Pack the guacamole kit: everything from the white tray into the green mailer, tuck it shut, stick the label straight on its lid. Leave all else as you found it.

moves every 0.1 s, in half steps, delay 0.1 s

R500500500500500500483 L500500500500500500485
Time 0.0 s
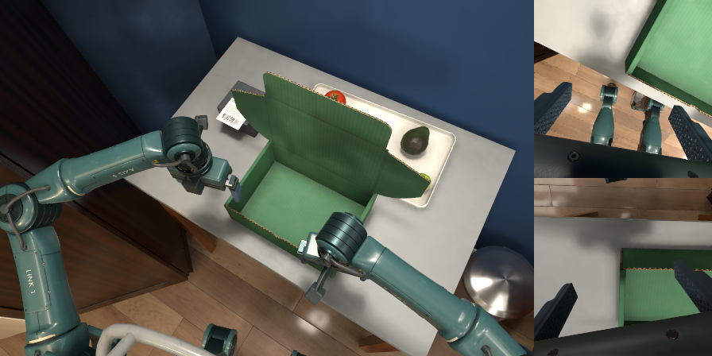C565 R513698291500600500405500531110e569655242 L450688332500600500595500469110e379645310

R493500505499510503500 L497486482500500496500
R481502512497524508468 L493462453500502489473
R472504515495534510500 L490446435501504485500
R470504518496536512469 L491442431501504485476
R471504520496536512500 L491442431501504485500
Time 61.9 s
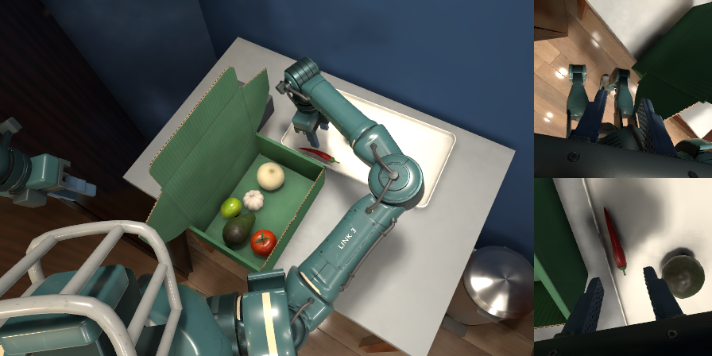C565 R512713376518598490547500588043e539655317 L397657320527596512596473504036e319636287

R500500500500500500497
hold
R500500500500500500497
hold
R500500500500500500497
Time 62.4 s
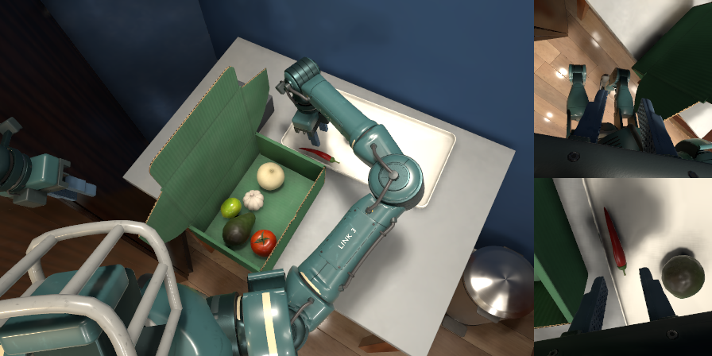C565 R512713376518598490547500588037e539655317 L397657320527596512596473504036e319636287

hold
R500504500500500500496
R507542497
R514584492
R518592491
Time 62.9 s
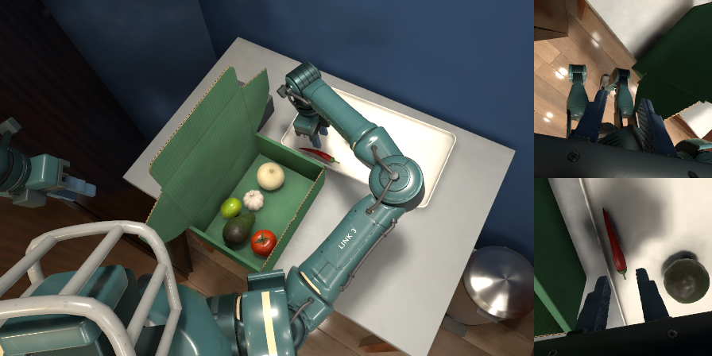C565 R513722376519598490547500588030e541658317 L397657320527596512596473504036e319636287

R514574492
R509552495
R507536495
R505522496
hold
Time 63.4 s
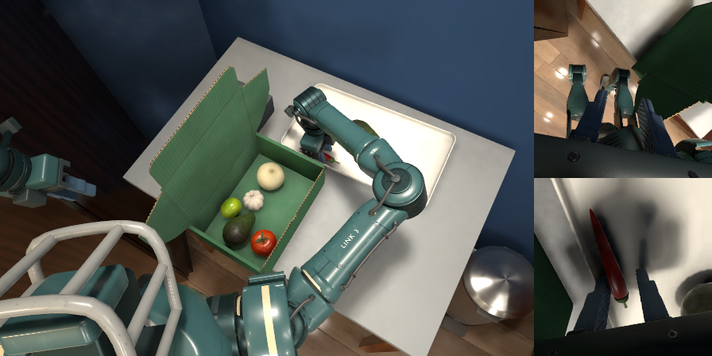C565 R516735374518598490547500588030e542663317 L397657320527596512596473504036e319636287

hold
hold
hold
hold
hold
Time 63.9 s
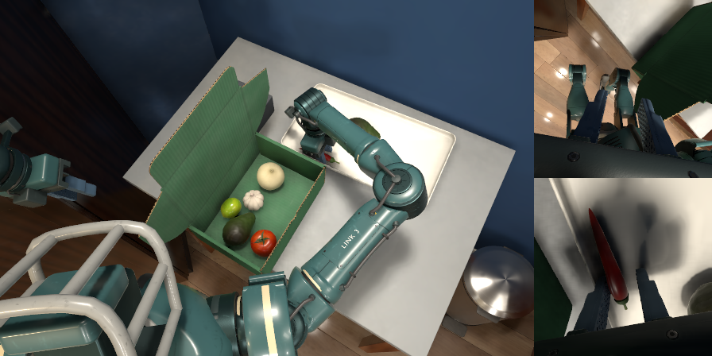C565 R516735374518598490547500588030e543663317 L397657320527596512596473504036e319636287

R500500500500498500497
hold
R501500502500500500497
hold
R500500500500500500497
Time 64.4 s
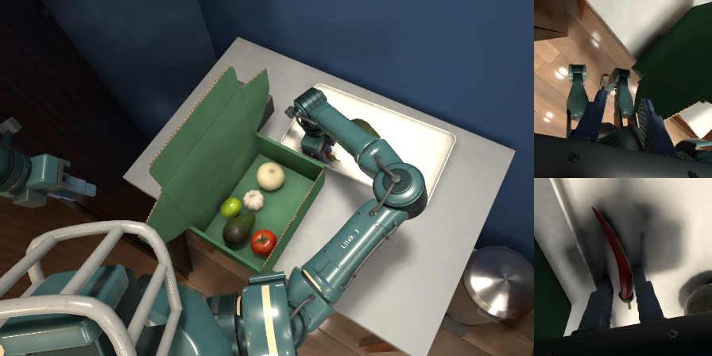C565 R516735374518598490547500588024e542663317 L397657320527596512596473504036e319636287

hold
R500500500500500500497
hold
R500500500500500500497
hold
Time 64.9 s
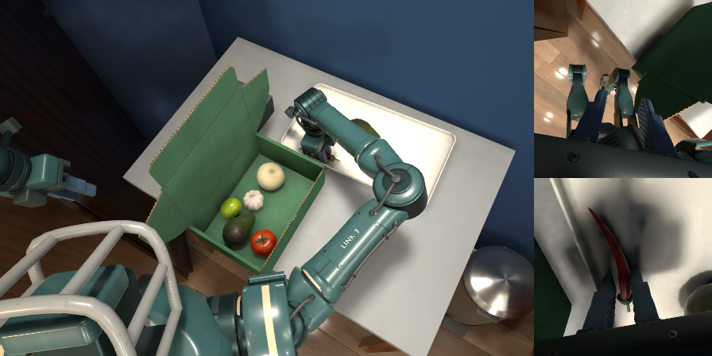C565 R516735374518598490547500589015e542663317 L397657320527596512596473504036e319636287

R500500500500500500497
hold
R500500500500500500497
hold
R500500500500500500497
hold
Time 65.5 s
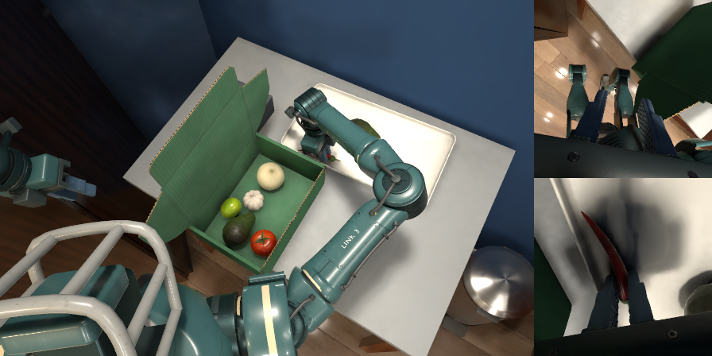C565 R516735374518598490547500589011e543663317 L397657320527596512596473504036e319636287

hold
R500480500e500488496
R500454500e500478494
R498422501e500470489
R498402501
R499394498
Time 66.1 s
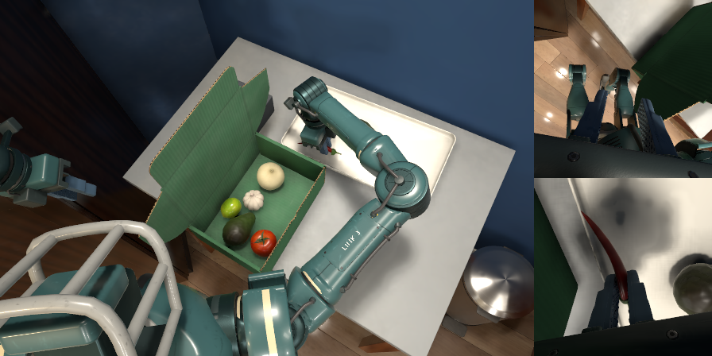C565 R516723374518598490547500589011e543659316 L397657320527596512596473504036e319636287

R499400496
R491410488500494500500
R481426477500486500500
R465458458500476500500
R450486442499468498500e512490480
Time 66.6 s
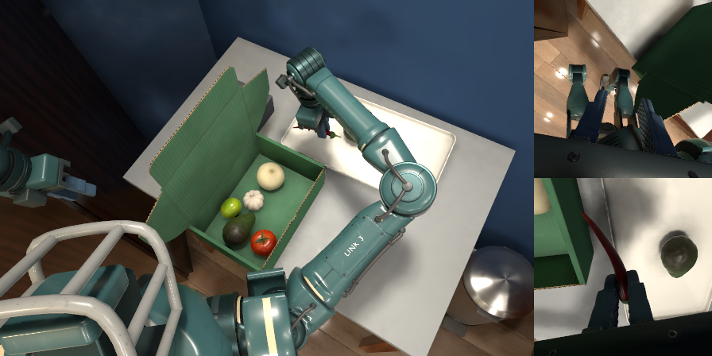C565 R511699369519598493537499593011e543651311 L397657320527596512596473504036e319636287

R445498435497464499500e510490481
R443502436498462501500e509492484
R443506436498464501500
R449512440498466501500
R461534453498474501500
